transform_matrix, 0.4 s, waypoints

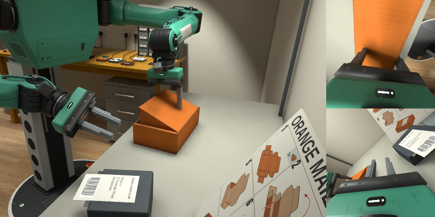R 615 -219 939, 88 37 -31, 17 -83 -53, 28. L 569 71 899, 10 2 -100, -97 -23 -10, 81. Base. Camera 1009 -572 1213, -53 75 -39, 81 59 3
right matrix: 0.452 0.167 0.876 0.615 -0.411 -0.833 0.370 -0.219 0.792 -0.527 -0.308 0.939; gripper: 0.028
left matrix: 0.232 -0.968 0.097 0.569 -0.973 -0.231 0.023 0.071 0.000 -0.099 -0.995 0.899; gripper: 0.081
base: 0.000 0.000 0.000

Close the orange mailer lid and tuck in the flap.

right matrix: 0.539 0.038 0.841 0.634 -0.715 -0.508 0.481 -0.296 0.446 -0.861 -0.246 0.928
left matrix: 0.230 -0.970 0.083 0.559 -0.973 -0.230 0.015 0.069 0.005 -0.084 -0.996 0.890; gripper: 0.089
